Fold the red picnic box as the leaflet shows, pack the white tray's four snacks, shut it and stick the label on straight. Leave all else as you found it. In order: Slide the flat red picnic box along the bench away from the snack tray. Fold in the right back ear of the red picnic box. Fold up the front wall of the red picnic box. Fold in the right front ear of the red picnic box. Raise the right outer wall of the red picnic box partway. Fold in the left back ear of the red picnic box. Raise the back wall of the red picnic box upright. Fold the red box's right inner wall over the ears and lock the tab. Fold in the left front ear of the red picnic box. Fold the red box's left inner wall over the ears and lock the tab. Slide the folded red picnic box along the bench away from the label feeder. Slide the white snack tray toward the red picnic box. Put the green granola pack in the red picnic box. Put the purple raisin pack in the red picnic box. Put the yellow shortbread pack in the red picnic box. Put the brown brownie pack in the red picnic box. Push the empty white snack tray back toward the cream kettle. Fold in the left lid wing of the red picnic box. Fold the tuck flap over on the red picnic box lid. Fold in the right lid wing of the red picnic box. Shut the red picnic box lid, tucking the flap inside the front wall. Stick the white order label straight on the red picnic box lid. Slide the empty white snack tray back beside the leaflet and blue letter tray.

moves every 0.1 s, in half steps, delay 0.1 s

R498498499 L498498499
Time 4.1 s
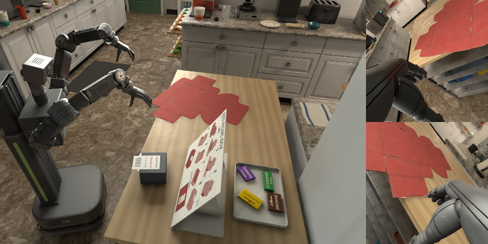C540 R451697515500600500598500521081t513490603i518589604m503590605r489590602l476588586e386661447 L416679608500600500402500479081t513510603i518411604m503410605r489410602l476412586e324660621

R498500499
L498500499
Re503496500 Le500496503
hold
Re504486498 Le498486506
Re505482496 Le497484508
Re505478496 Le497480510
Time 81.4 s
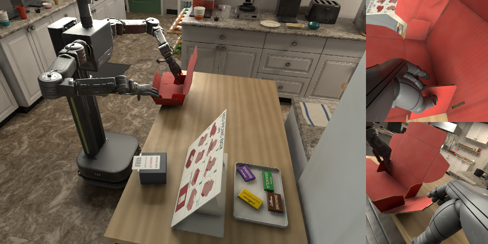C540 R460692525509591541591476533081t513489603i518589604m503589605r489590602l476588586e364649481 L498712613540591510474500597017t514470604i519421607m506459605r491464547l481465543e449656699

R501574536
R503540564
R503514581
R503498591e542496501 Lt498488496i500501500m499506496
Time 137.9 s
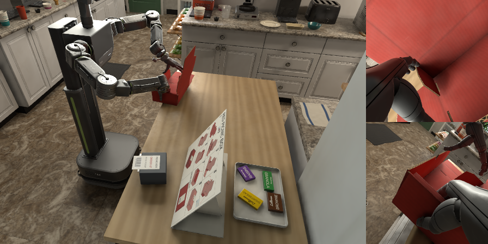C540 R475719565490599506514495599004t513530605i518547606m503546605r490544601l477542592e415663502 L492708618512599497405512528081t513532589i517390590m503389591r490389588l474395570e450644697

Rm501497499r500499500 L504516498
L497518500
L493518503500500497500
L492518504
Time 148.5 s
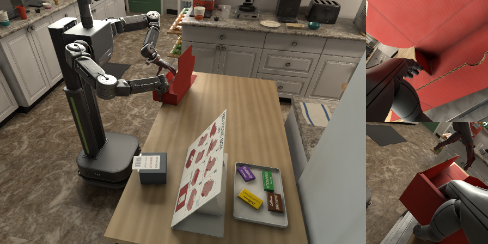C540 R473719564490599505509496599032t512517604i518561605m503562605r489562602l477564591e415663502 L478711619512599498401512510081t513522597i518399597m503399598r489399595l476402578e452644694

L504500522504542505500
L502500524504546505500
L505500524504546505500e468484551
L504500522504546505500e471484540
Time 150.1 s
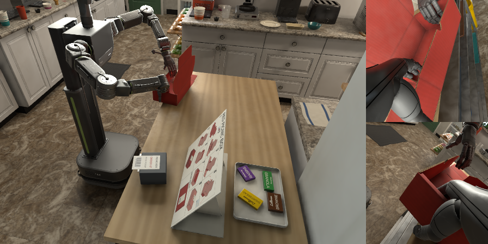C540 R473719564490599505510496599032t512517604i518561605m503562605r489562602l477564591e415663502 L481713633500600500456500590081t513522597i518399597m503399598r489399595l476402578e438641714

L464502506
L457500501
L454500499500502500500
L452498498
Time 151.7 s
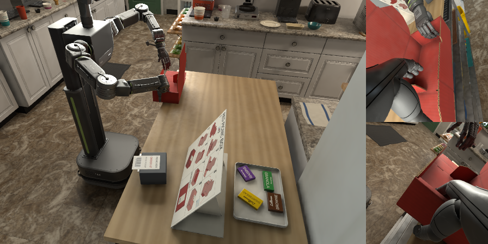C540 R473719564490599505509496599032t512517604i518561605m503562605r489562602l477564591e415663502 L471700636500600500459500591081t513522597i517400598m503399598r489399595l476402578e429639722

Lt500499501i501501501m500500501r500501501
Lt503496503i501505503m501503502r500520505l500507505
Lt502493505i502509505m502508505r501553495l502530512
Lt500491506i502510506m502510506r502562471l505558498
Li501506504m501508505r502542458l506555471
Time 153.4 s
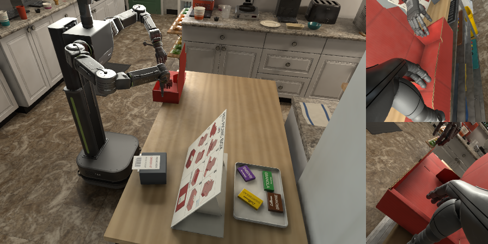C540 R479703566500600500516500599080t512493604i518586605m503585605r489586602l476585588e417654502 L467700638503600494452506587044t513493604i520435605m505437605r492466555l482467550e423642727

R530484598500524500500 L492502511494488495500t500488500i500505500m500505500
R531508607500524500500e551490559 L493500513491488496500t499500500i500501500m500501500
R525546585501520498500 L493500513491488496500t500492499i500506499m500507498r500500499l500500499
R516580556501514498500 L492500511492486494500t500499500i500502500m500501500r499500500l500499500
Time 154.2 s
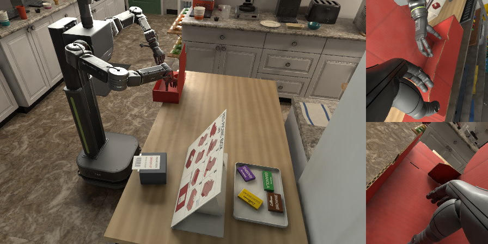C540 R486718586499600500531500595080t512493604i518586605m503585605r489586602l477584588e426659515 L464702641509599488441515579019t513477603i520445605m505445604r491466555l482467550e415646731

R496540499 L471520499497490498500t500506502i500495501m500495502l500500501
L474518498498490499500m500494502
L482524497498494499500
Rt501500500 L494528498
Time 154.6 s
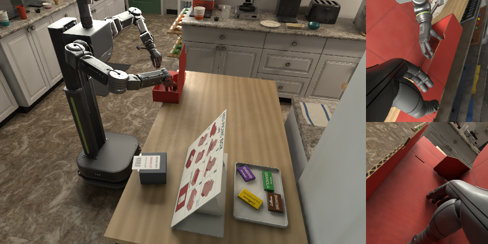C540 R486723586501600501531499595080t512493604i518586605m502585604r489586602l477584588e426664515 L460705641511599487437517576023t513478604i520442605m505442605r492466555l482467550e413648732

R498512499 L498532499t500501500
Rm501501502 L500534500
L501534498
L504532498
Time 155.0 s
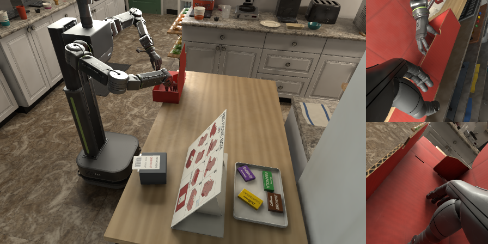C540 R486723586501600501531498595080t512493604i518586605m503585605r489586602l477584588e426664515 L459712641511599487436517575025t513479604i520442605m505442605r492466555l482467550e415650731

L520522502500504500500
L541512508500510500500
Rm501502502 L558504505500520500500
Rt501501500 L564498497500530500500e540486479
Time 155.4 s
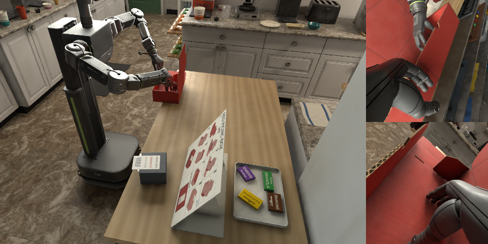C540 R486723586501600502531498595080t512493604i518586605m503585605r489586602l477584588e426664515 L463715641510599486439517577025t513479604i520442605m505442605r492466555l482467550e417650730

L565496485500538500500e551490470
L562496473500542500500e558488461
Rt501501500e507496507 L554496463500542500500e566494457
L543496455500544500500e564500453
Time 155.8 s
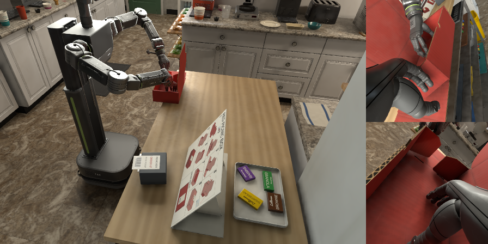C540 R486723586502600502532498595080t513493604i518586605m504585605r489586602l477584588e426664515 L474715639507599485457516589024t513479604i520442605m505443605r492466555l482467550e424648726

Rm500503501 L531496451502544501500m500498500e560506452
Rt501502500 L519496447504544501500
L507496446509542501500
Rt501503500 L499496447513542502500m500501500
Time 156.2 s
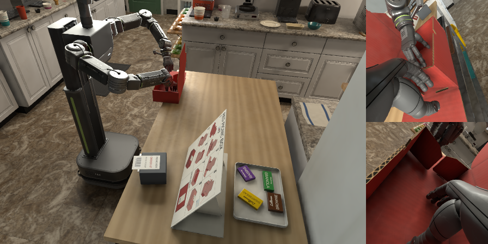C540 R486723586502600502532498595079t513494604i518586605m504585605r489586602l477584588e426663515 L479714630502599486483514598025t513479604i519443605m505441605r492466555l482467550e437649716

Rt501503501 L489496450516540502500i501499500m500501500
Rm500504501 L480496453517538500500
L467496457517530500500
L463498463513520499500
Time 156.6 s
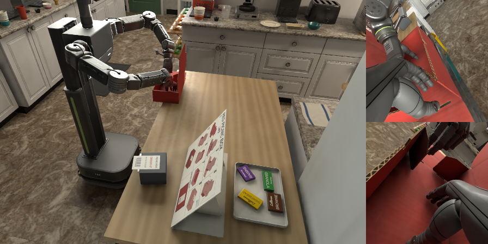C540 R486723586501600502531498595078t514495604i518586605m504585605r489586602l477584588e426663515 L476713622499600496505504600024t513479604i520442605m505442605r492466555l482467550e444648707

Rt500502500 L487498491503502500500i500499501e506492492
Rt500502500 L518498520493488500500e487502518
L533498543486474499500e471510540
Rm499503500e504504508 L530496554481466499500e458510551
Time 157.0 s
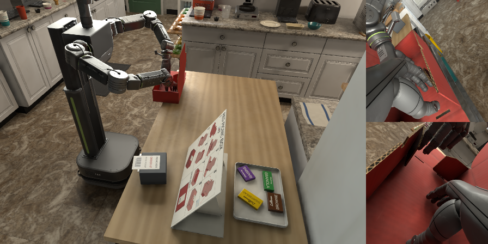C540 R486723586501600502531498595078t513495604i518586605m504586606r489586602l477584588e426663515 L477713623499600495502505600025t513479604i520441606m505442605r492466555l482467550e444647708

Rt499502500 L516492556481460499500
R497514500 L503490557486458499500
L489490563491458499500i500500499
L476494577496460499500
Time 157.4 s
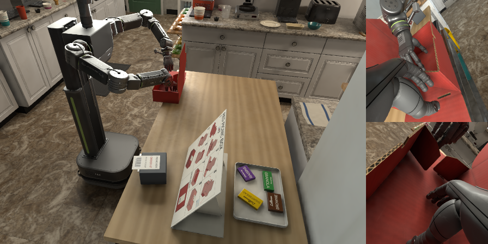C540 R486723586501600501531498595078t513495604i518586605m503586605r489586602l477584588e426663515 L479712631502599486482514597025t513479604i520441606m505442605r492466555l482467550e437648716

Rm500503501 L465504593500470500500
L456516604503480502500
L452524611509486504500
L449528614511490505500
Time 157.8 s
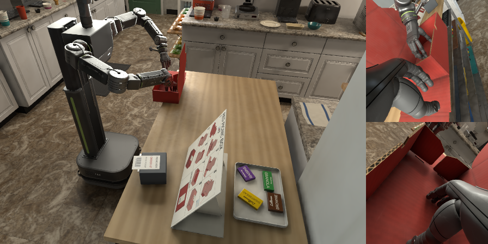C540 R486723586501600501531498595078t513495604i518586605m503586605r489586602l477584588e426663515 L473713646504599487465514593025t513479604i520442605m505442605r492466555l482467550e423648727

L448528616511490505500
L448528616511492505500
L448528616511492505500e392520526
L451528615513492507500e393522521
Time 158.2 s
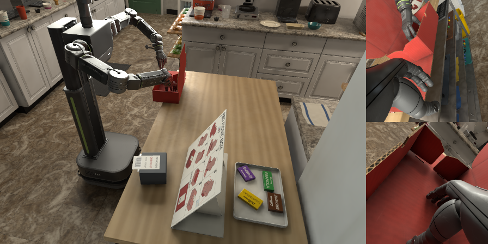C540 R486723586501600501532498595078t513495604i518586605m503586605r489586602l477584588e426663515 L464717666503600492459508591025t513479604i520441605m505442605r492466555l482467550e405651735

L449528614513492507500e395522515
L451526608511492505500
L465518579
L481510543506498502500
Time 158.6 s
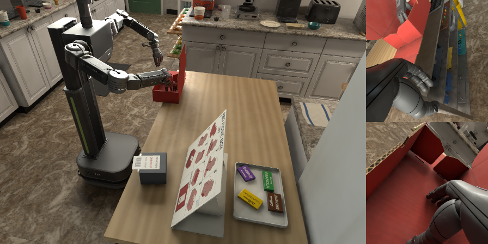C540 R486723586501600501532498595078t513495604i518586605m503586605r489586602l477584588e426663515 L456722684500600498455502589025t513479604i520441605m505442605r492466555l482467550e387655738

Rm500503502
hold
hold
hold
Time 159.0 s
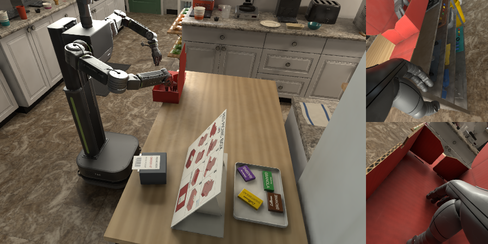C540 R486723586501600502532498595077t513496604i518586605m503585606r489586602l477584588e426663515 L454723688500600500454500589025t513479604i520441605m505442605r492466555l482467550e383655738

hold
Rm500503500
Rm500504500 L503502500
hold
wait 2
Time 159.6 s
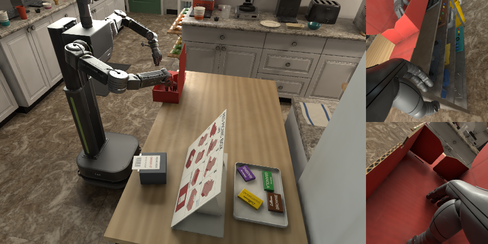C540 R486723586501600502532498595077t513496604i518586605m504585605r489586602l477584588e426663515 L455723688500600500454500589025t513479604i520441605m505442605r492466555l482467550e383655738

hold
Lt512496500i501490501m500496501r500500501
Lt533479493i502468497m500480503r499501513l500501505
Lt542463481i502450485m499452497r497479540l498494524
Rt500501500 Lt530451468i501455480m499442485r494436540l489464536
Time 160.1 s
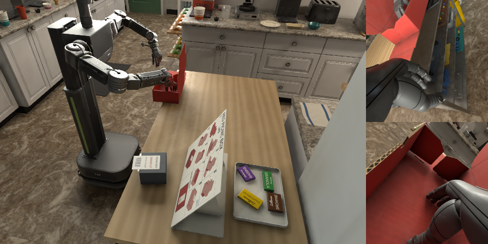C540 R486723586501600502532498595077t513496604i518586605m504585605r489586602l477584588e426663515 L455723688500600500454500589032t536468602i522420605m505428608r492468564l482468554e383655738

Lt501450462i500470480m498455479r494418514l484438521
Lt489468475m499480487r496434485l485441498
Lt489486490i500496495m499491492l493466486
Lt494496498i500498497m500495495l500490492
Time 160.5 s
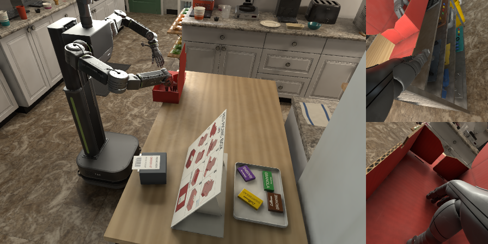C540 R486723586501600501532498595077t513497604i518586605m504586605r489586602l477584588e426663515 L455723688500600500454500589024t550414563i522381583m504374589r485381585l465403577e383655738

Rm499504500 L500506500498500499500i500499498r500497497l502495495
L502544501491500496500l502495496
L507584500483500493500l500496497e543492499
L519604491481500491500e575490495
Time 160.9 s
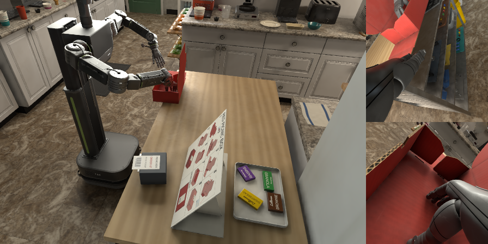C540 R486723586501600501531499595077t513497604i518586605m503586605r489586602l477584588e426663515 L455729687501600496455505589025t547413562i522380581m504371586r485378582l467396571e385655738

Rm500504501 L534596480486500492500e600490488
Rt501501500 L551566460492498494500l500499499e607498481
L562534446e599500476
L554492446e565500483
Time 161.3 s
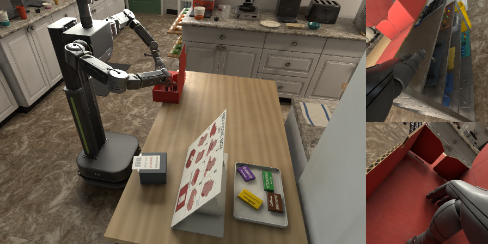C540 R486723586501600501531498595077t513496604i518586605m503586605r489586602l477584588e426663515 L461741683504599489454512588025t547413562i522380581m504371586r485378582l466396571e398654737

L540456455498500499500e523496492
L523426468497502498500
L513412475495502496500
Rt500501501 L513410472495508496500m499499499
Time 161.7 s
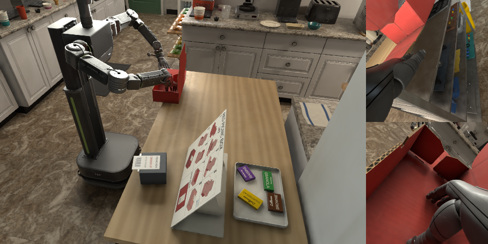C540 R486723586501600501531498595077t513496604i518586605m504586605r489586602l477584588e426663515 L468734676505599488455513588025t547413562i522380581m504371586r485378582l466396571e405653735

L517412463495512496500
L527418453494520498500
Rt501501500 L533424445496524499500i500500501m500499498
L539430439498526499500
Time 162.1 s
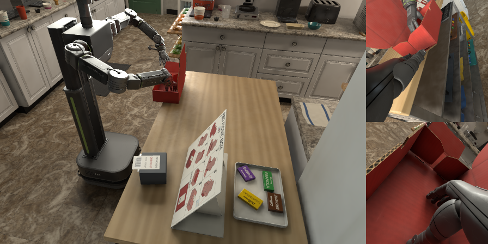C540 R486723586501600501531498595077t513496604i518586605m503585605r489586602l477584588e426663515 L471720670506599485462516591025t547413562i523381583m503370585r485378582l466396571e403652735

L540434435502526501500i500498498m500501500
L540440431504526501500i500501501m500500501
Rm499505501 L543444427506526502500i500498497m500500501
L544452423506526502500i500498497
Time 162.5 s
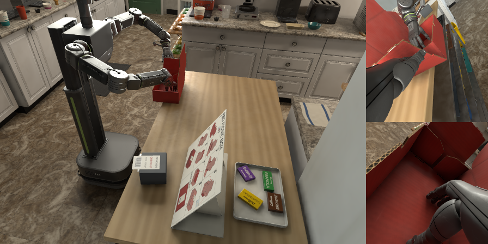C540 R486723586501600501531498595077t513496604i518586605m503585605r489586602l477584588e426663515 L477709659503599485477515596023t547413562i522382584m503372587r485378582l466396571e414650731

L541462423506522502500i500501500
Rm499506501 L529474442504516501500i500501500
Li500497497m500498498
hold
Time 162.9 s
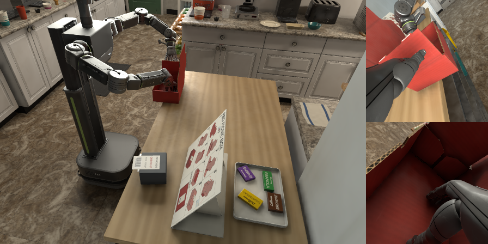C540 R486723586501600502531498595077t513497604i518586605m503585606r489586602l477584588e426663515 L484703648500599489488511599022t547413562i522384587m504372587r485378582l466396571e428646724

Lm500498497
Rm499505500 Li500500499m501499498
Li500500499m501498497
Li500500499m501498496
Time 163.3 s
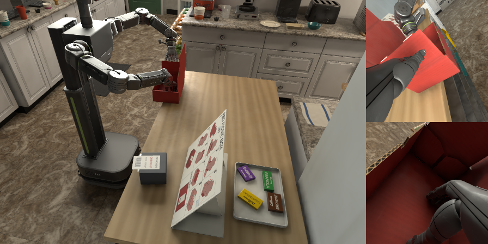C540 R486723586501600502531498595077t513497604i518586605m503586606r489586602l477584588e426663515 L484703648501599488489512599023t547413562i522382584m504373588r485378582l466396571e429646723

Lt502501501i500500499m500499498
Rm500506500 Lt515516510i499506506m500503503r501502502
Lt517540525i497516513m500514510r502509509l501502503
Lt500563537i496524516m500525514r503517514l504505506
Lt464575532i497518511m500531511r503521514l507510511
